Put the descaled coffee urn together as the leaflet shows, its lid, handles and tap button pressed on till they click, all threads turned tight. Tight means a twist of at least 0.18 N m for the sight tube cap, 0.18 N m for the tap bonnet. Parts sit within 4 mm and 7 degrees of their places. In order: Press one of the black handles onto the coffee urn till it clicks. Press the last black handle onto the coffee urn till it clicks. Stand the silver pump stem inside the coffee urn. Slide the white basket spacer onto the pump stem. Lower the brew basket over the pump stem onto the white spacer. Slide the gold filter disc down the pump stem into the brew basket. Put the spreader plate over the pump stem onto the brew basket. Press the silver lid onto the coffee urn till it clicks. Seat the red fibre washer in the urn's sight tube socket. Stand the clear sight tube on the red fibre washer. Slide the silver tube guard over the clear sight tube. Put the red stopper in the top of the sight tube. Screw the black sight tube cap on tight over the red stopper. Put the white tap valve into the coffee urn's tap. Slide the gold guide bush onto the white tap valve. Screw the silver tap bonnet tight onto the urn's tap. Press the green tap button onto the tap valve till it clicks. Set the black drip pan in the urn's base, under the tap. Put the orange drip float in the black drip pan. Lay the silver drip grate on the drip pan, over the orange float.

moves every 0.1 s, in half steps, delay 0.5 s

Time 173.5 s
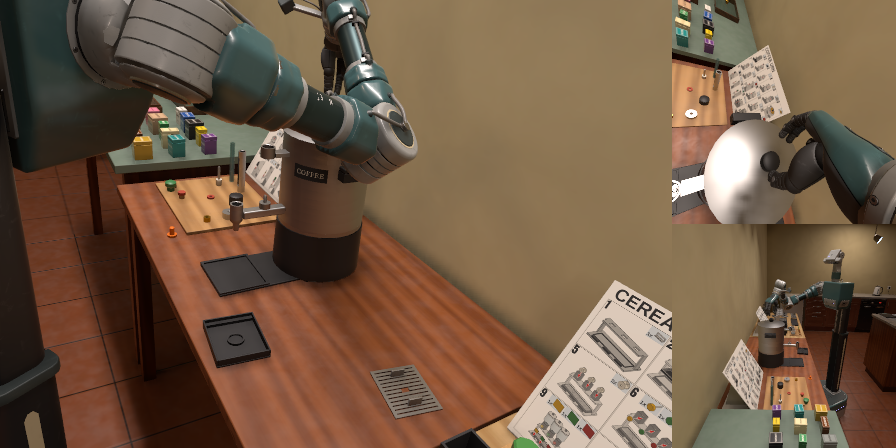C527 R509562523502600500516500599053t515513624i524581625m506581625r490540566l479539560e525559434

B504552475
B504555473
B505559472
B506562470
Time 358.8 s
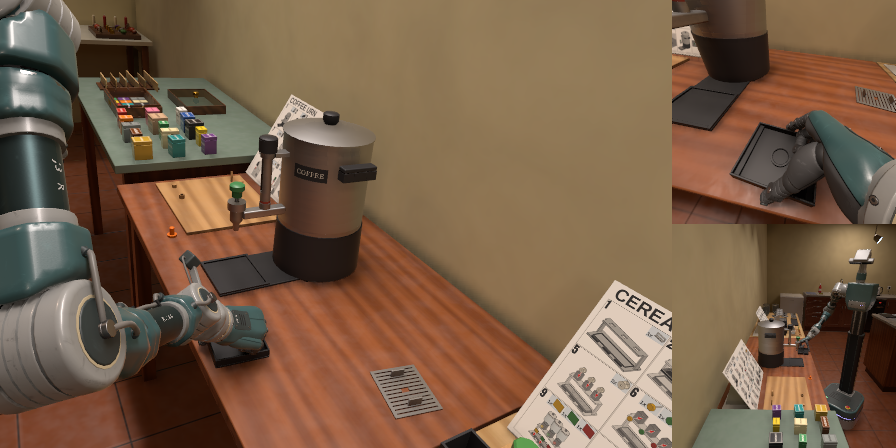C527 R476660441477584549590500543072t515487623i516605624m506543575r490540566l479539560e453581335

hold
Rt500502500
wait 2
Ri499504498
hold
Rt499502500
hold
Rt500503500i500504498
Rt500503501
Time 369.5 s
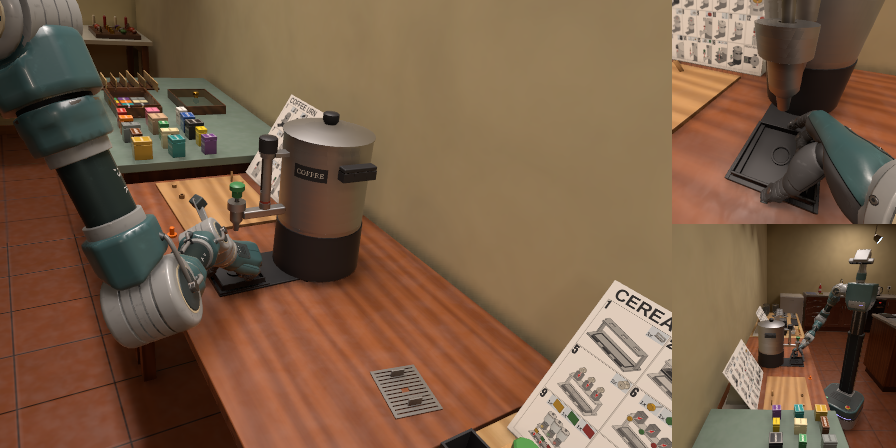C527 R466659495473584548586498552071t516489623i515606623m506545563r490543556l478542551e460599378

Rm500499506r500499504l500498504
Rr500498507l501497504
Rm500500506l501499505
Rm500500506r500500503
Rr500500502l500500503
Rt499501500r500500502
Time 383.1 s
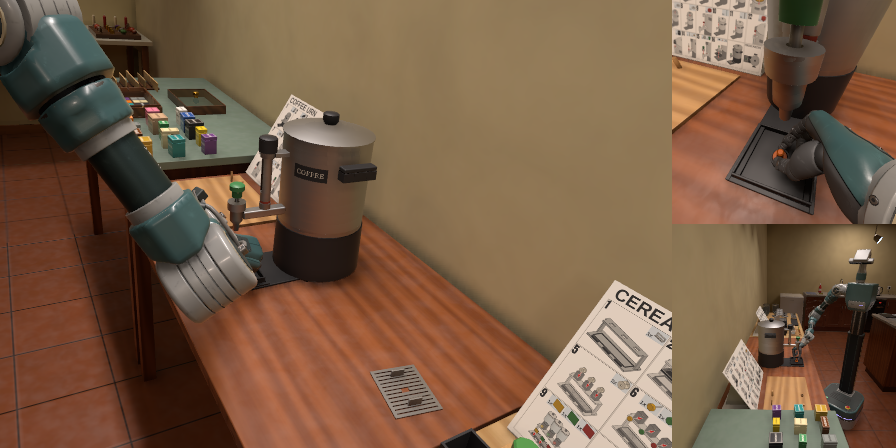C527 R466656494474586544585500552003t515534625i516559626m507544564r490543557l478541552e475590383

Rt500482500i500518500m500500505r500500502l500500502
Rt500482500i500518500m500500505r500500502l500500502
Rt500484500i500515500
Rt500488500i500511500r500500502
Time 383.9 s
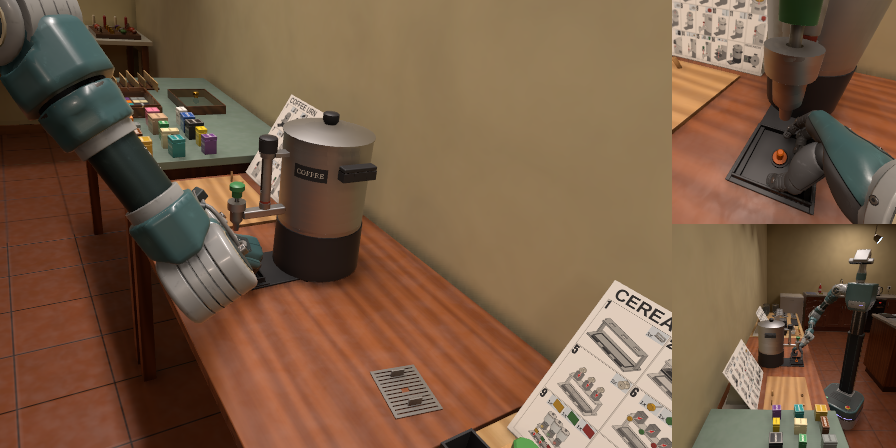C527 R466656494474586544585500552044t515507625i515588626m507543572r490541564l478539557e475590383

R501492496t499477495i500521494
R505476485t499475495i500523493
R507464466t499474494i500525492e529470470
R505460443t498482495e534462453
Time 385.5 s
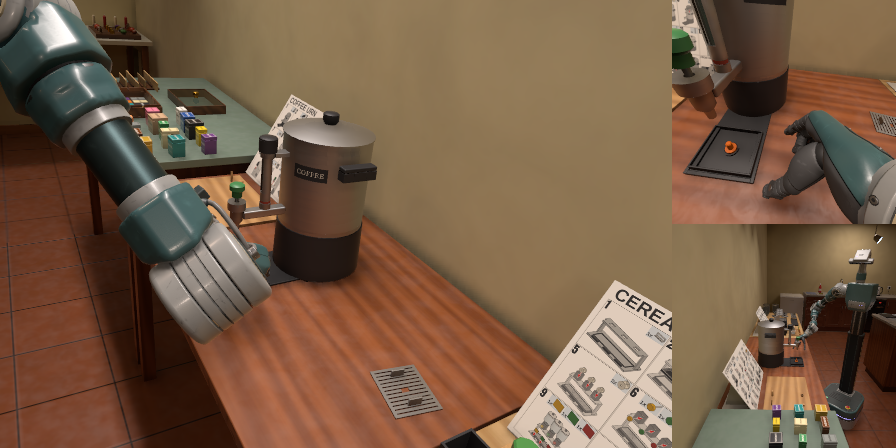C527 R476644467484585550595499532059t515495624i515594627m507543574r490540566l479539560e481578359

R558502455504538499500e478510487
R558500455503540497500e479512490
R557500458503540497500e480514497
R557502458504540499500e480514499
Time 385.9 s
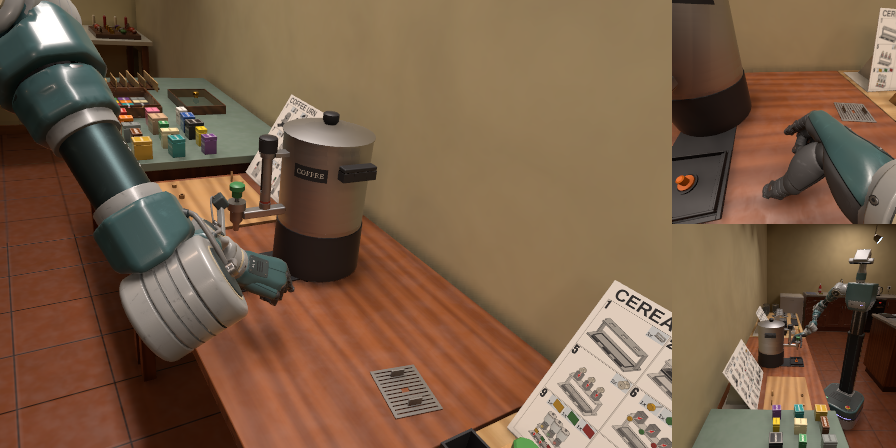C527 R488644459498584554600497508059t515495624i515594627m507543574r490540566l479539560e476579353

R557502458504540499500e484514502
R559502457503538497500e485514506
R559500457503538497500e488514509
R559500457504540499500e490516512
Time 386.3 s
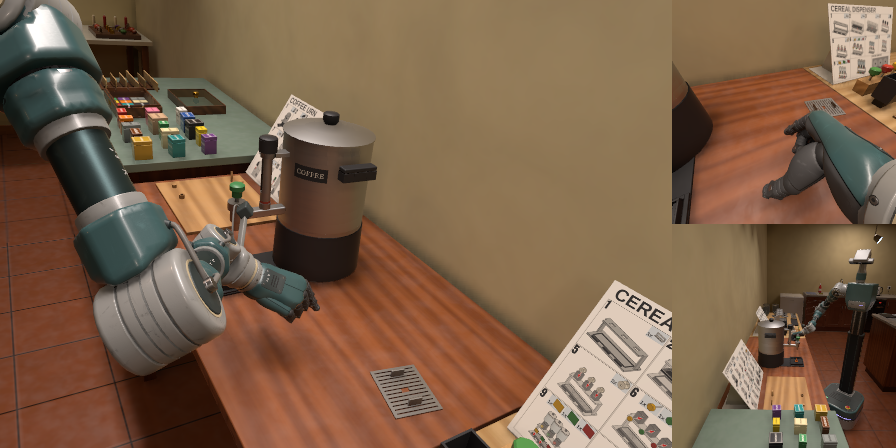C527 R502645449516582555597497477059t515495624i515594627m507543574r490540566l479539560e472581350

R557502458504540499500e492516518
R558500460504540499500e495516521
R557502458503540497500e498516524
R560502459503538497500
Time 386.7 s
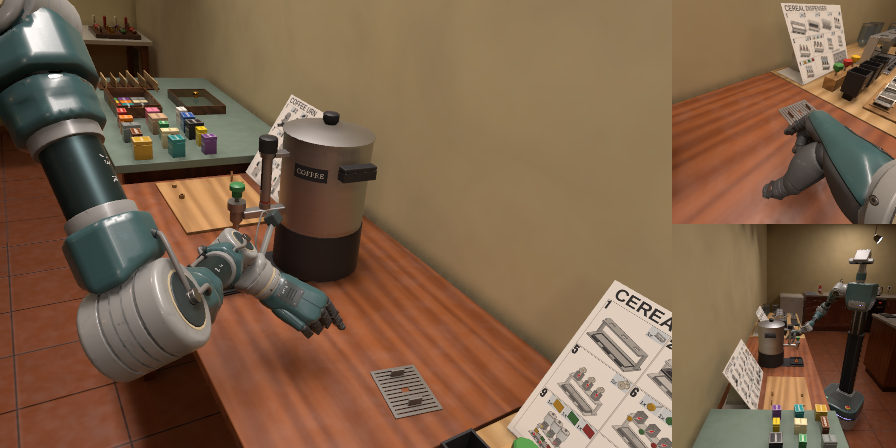C527 R515645440531580551587497452059t515495624i515594627m507543574r490540566l479539560e468584350

R558502460504538499500
R554504461504536499500
R549510465504534499500
R542518470501528497500e494522541
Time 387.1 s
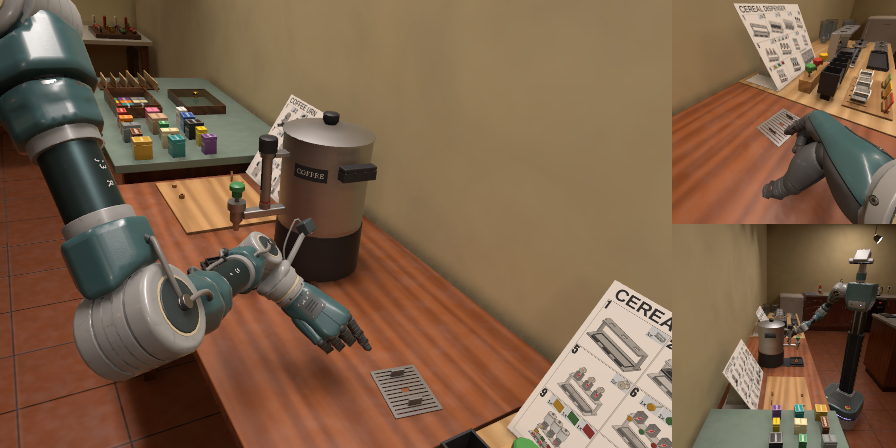C527 R529645431545579542571498429059t515495624i515594627m507543574r490540566l479539560e466587353

R528522479502520499500e488522538
R513526489500512500500
R504520494
R499512498
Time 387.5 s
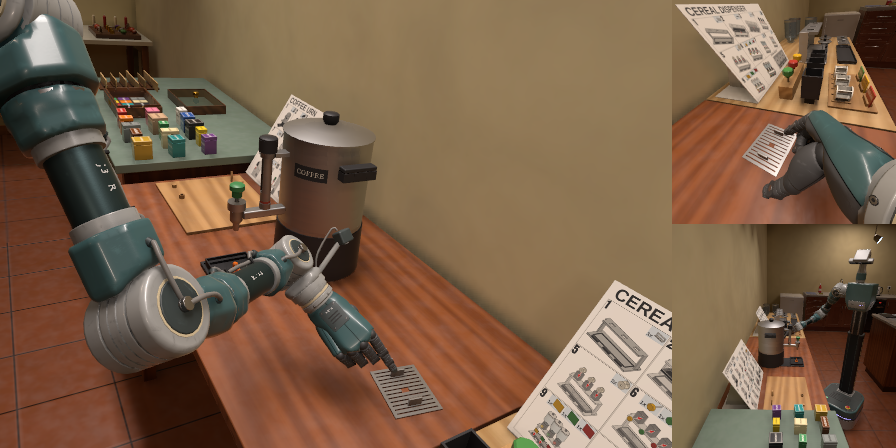C527 R540646424555577533552499415059t515495624i515594627m507543574r490540566l479539560e466590358

hold
hold
hold
hold
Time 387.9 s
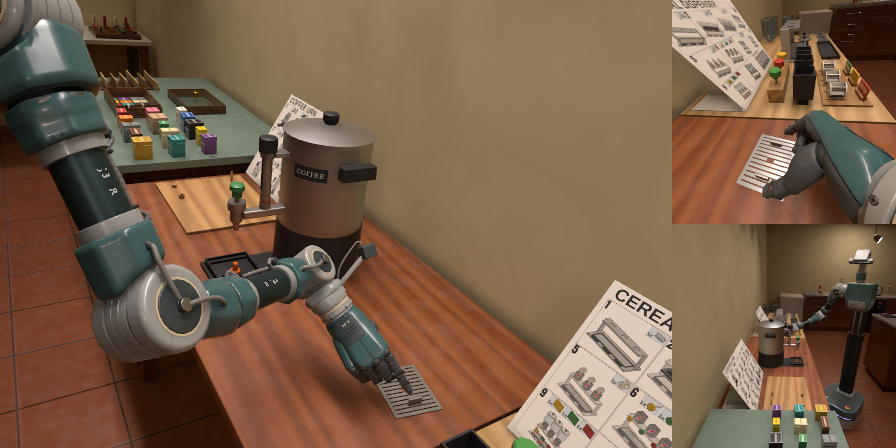C527 R549650418560576523535501406059t515495624i515594627m507543574r490540566l479539560e464594365

hold
R500498500
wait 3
R510506505
R524516508
R531524510501500497500
R529526509
R517526505
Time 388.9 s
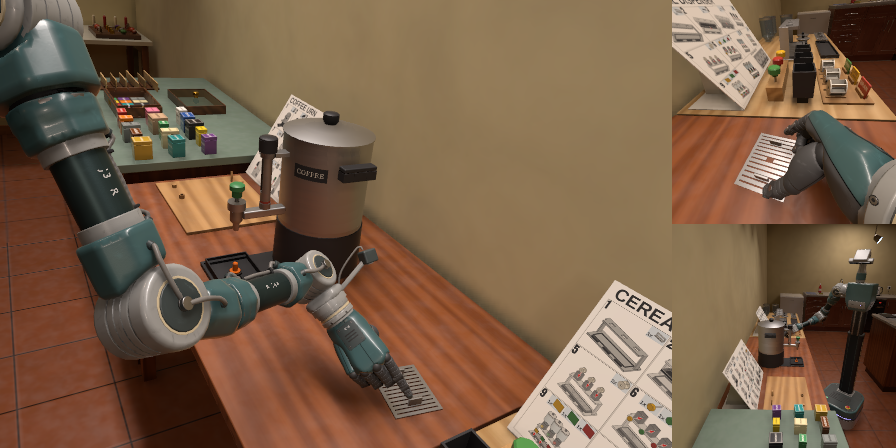C527 R549652418561576523535500406059t515495624i515594627m507543574r490540566l479539560e464594366

R505522502
R496514499
R496504499
hold
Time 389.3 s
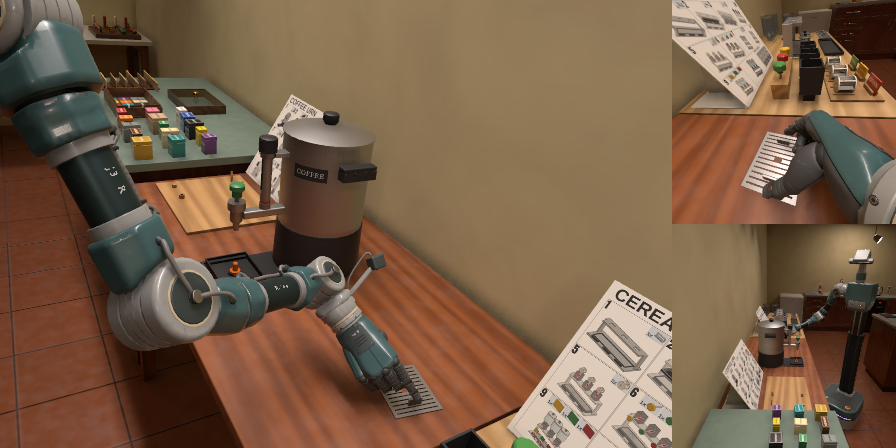C527 R555656419561576523535500406059t515495624i515594627m507543574r490540566l479539560e466594371

hold
Rt500507500i499502498
Rt500513500i499497498
Rt500510501i499499499
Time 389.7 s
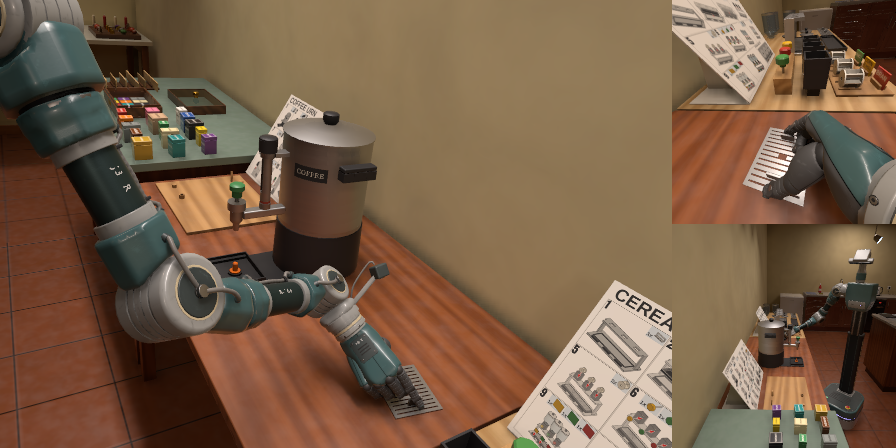C527 R556660420562575523535500406059t515495624i515594627m507543574r490540566l479539560e466595375

Rt500503501i500501500m500500499l500500499
Rt501507501i501495501m500500497r500500497l500500497
Rt501514500i501486501l501500497
R499488498m500500497r500500497l501501497
R499470498t500514499i500489499m500500497r500500497l501501498
R500450500m500500497l501501498
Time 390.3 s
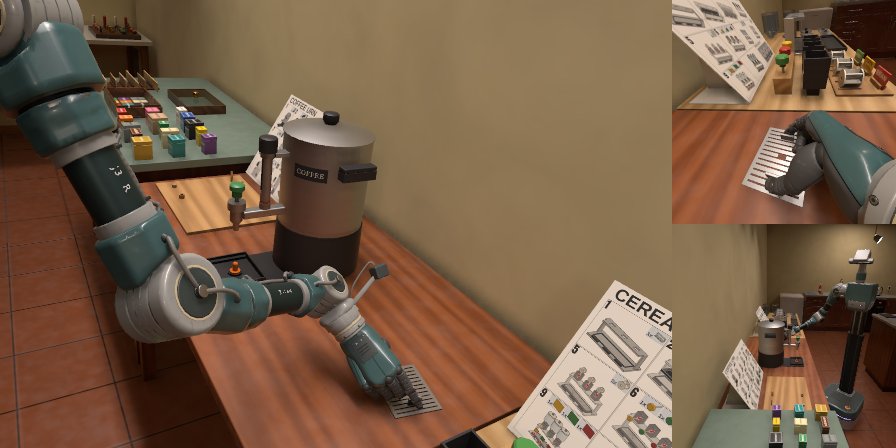C527 R556660420562575523535500406048t515504624i514592626m507543574r490540566l479539560e466595375

R497436499m500500497r500500497l500500498e513486476
R498436501i501488501m500500497r500500497l500500498e514486476
R497446499e513488483
R497464499t501511500m500500497r500501497l500501498
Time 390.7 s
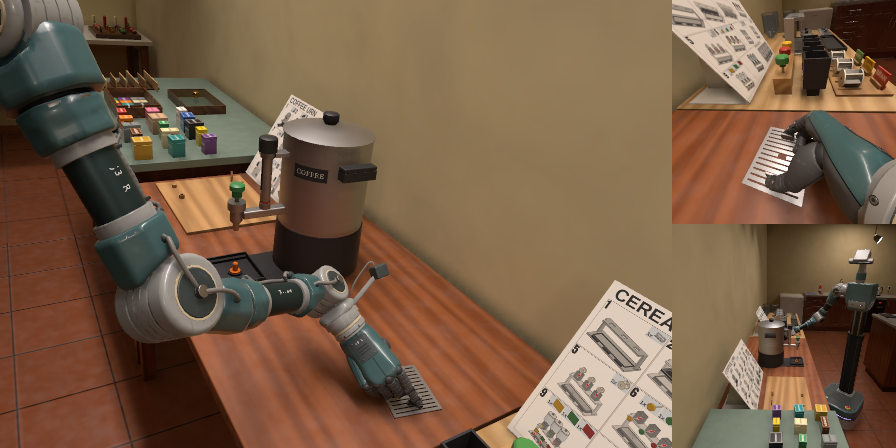C527 R556659420561575523535500406046t515506625i515590627m507543571r490540563l479539557e466595374

R500480500t501513499i501485500m500500497l500501498
hold
hold
Ri501487500m500501499r499501499l500501499
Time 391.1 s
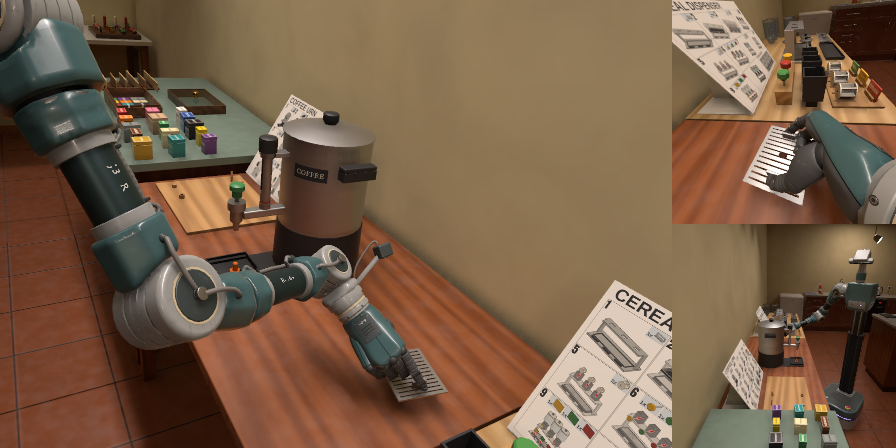C527 R556648420562575523535500406045t515508625i515592626m507544567r490540560l479540554e468593369

B501502499
B505507496
Rm500501499r500502499 B510515492
B516524487
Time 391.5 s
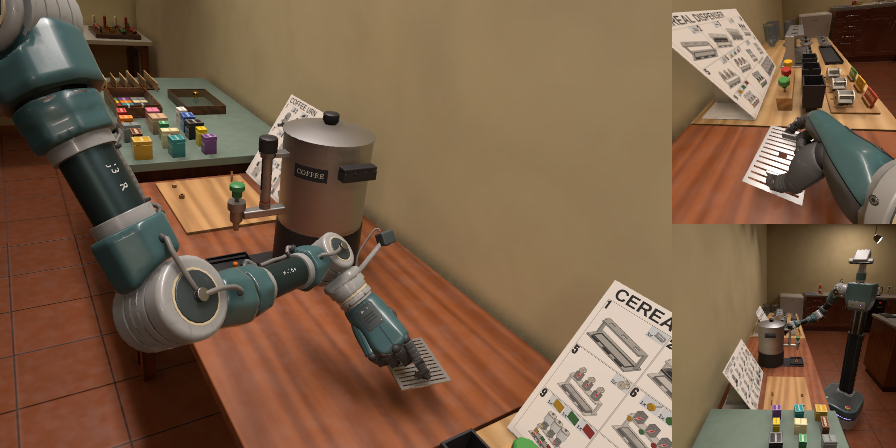C527 R556643420561576523535500406045t515507625i515591626m507544564r490541557l478541552e469592368

B522533483
B527540479
B532546476
B535550473
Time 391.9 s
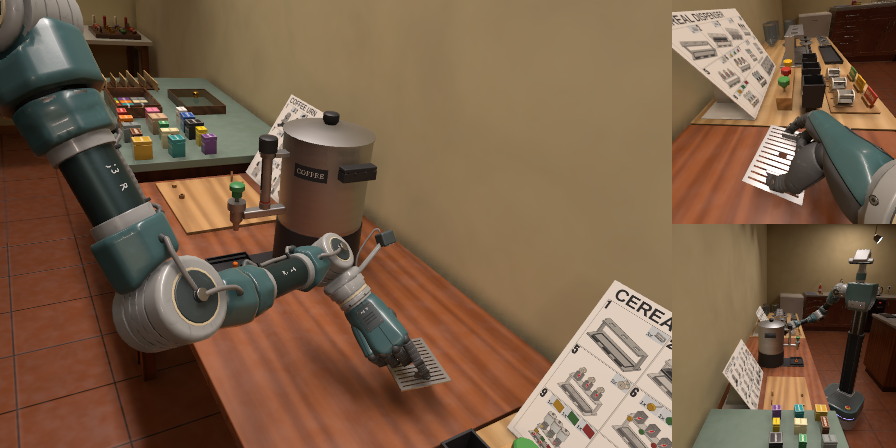C527 R556644420561576523534501406045t515508624i515592626m507544563r490542556l478542551e468592368

B538554470
B540557468
B542559468
B542560468
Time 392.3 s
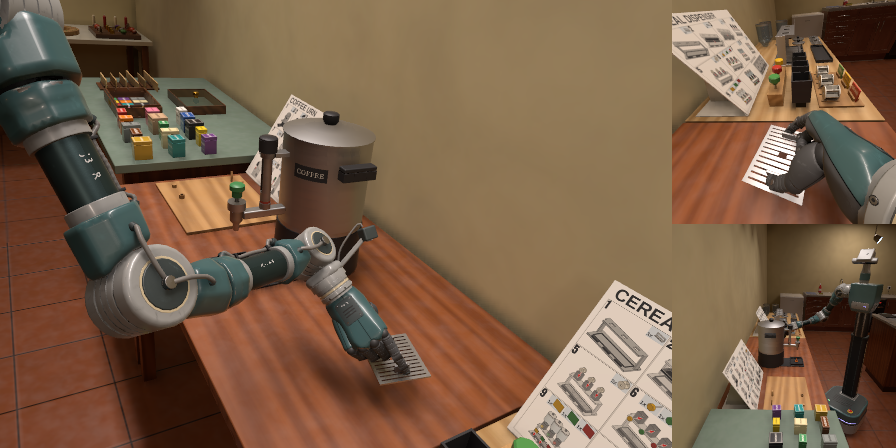C527 R546643422562575520530501405046t515508624i515592626m507545562r490543556l478542551e456592374

B541559468
B540558468
B539555470
B536551472
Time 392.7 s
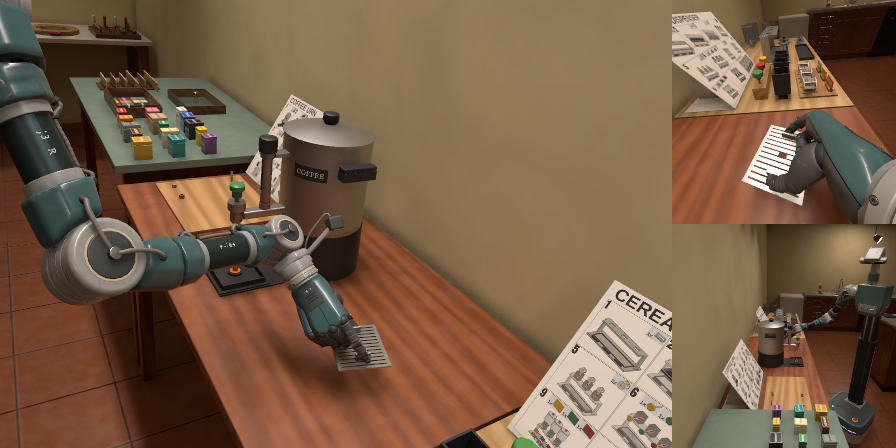C527 R530643428564575515522500402046t515508624i515592626m507545562r490543556l478542551e437592387

B532545475
B527540478
B522533482
B517526486
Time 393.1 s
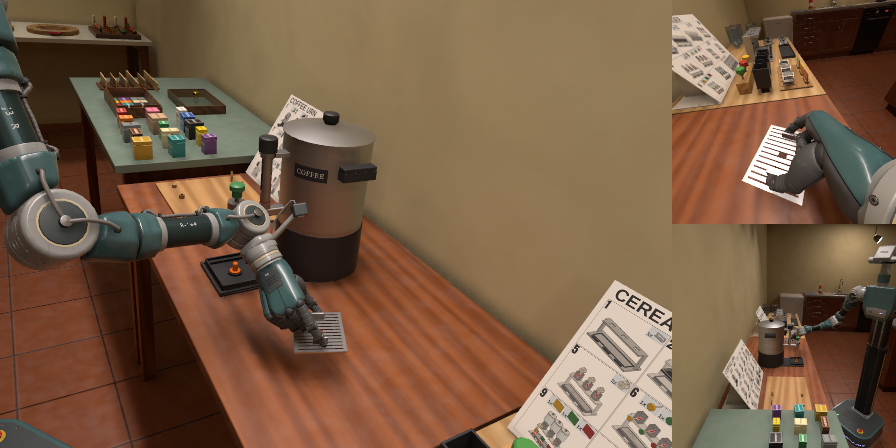C527 R513643435565575509513500401046t515508624i515592626m507545562r490543556l478542551e417592403

B512517491
B506509495
hold
hold
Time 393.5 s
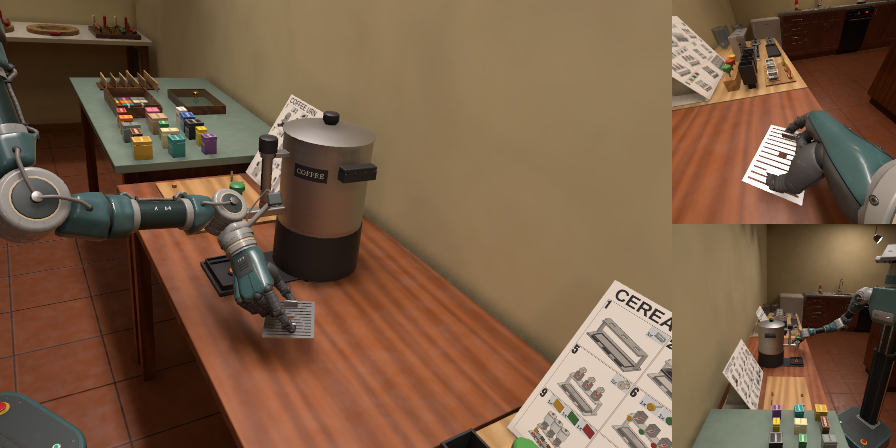C527 R500643442565575504506500400046t515508624i515592626m507545562r490543556l478542551e402592418

hold
hold
hold
hold
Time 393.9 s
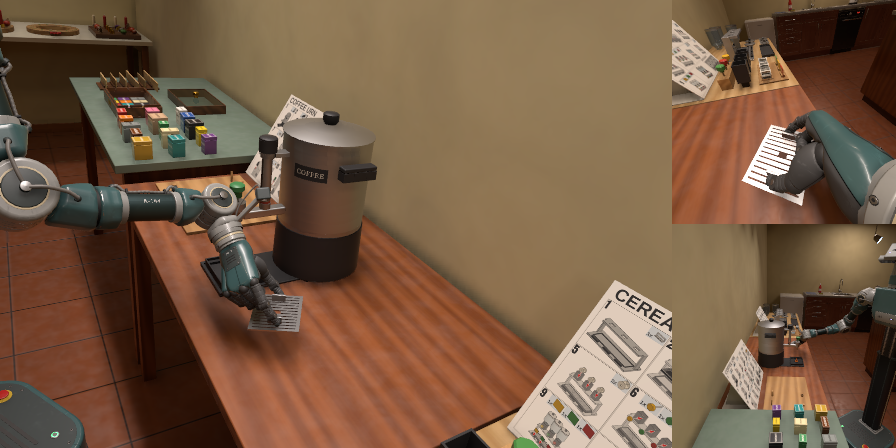C527 R495643445566575502503500400046t515508624i515592626m507545562r490543556l478542551e396592424

hold
R496498501
R481498511500496500500
R464498524500490500500
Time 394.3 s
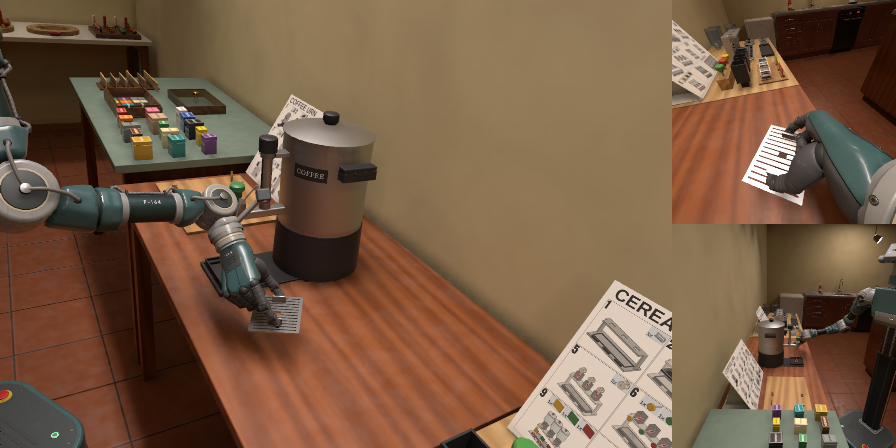C527 R495644445566575502503500400046t515508624i515592626m507545562r490543556l478542551e396592423

R445498537500486500500
R434498546500482500500e465504479
R422500554500478500500e459502475
R414500561499476498500e457502475
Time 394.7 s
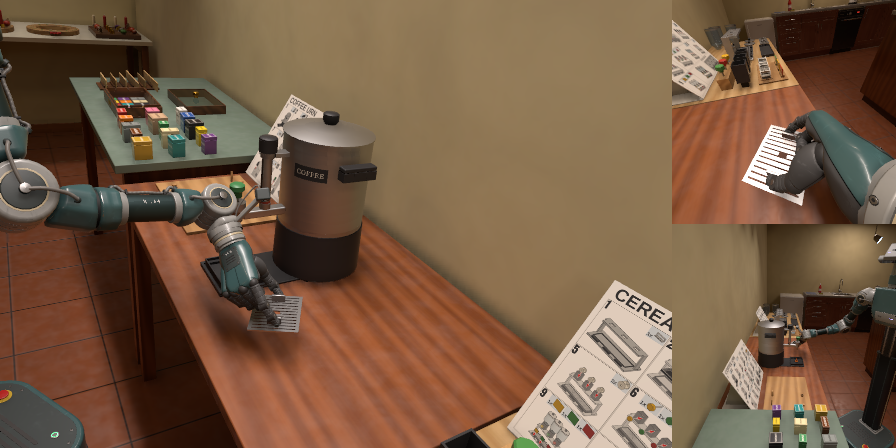C527 R495643445566575502503500400046t515508624i515592626m507545562r490543556l478542551e395592423

R411500565500474500500e456502480
R411500565500474500500t502513500i500486501e460502483
R411500565500474500500e463500486
R411502565502476499500e466502489
